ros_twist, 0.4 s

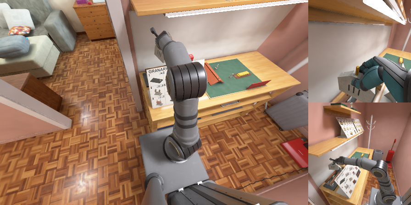R 637 -78 341, 65 24 -72, 35 -94 0, 13, tips 13 26 104, 18 51 105, 4 52 105. Base. Head -15 58. Camera 7 141 715, 51 -14 -85, -26 -97 0

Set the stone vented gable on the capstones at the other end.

twist: {linear: {x: 0.087, y: 0.127, z: -0.150}, angular: {x: -0.04, y: 0.29, z: -0.52}}
gripper: {position: 0.000}
thumb: {thumb_x: 0.000, thumb_y: 0.000, thumb_z: 0.000}
index: {index_x: 0.000, index_y: 0.000, index_z: 0.000}
middle: {middle_x: 0.000, middle_y: 0.000, middle_z: 0.000}
cmd_vel: {linear: {x: 0.000, y: 0.000}, angular: {z: 0.000}}
head: {pan: 0.00, tilt: 0.00}
